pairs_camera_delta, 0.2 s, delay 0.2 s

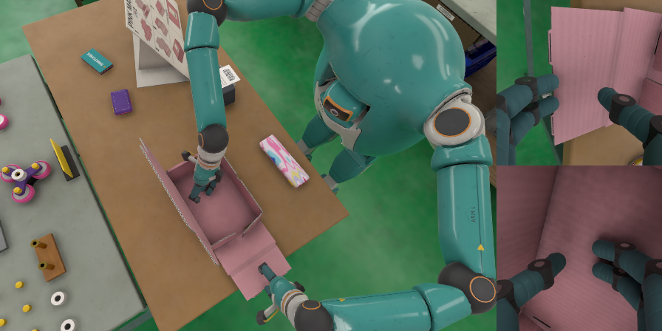R -137 85 891, -24 64 73, 47 -58 66, 24, tips 0 -21 146, 12 20 146, -12 19 146. L 49 296 788, -31 1 95, -47 -87 -14, 35, tips 0 26 146, 12 -26 147, -12 -27 147. Base. Camera 1678, 5 -41 -91

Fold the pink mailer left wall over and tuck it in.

R: position x=+0 y=+6 z=+14 rotation rx=+0.0 ry=+0.2 rz=-0.1 grip=+14 thumb thumb_x=+0 thumb_y=+0 thumb_z=+0 index index_x=+0 index_y=+12 index_z=+4 middle middle_x=+0 middle_y=+15 middle_z=+4 | L: position x=-13 y=-25 z=-14 rotation rx=-6.3 ry=+4.0 rz=-1.7 grip=-15 thumb thumb_x=+0 thumb_y=-1 thumb_z=+0 index index_x=+0 index_y=+12 index_z=-3 middle middle_x=+0 middle_y=+13 middle_z=-3 | base forward=+0 left=+0 turn_left=+0.0
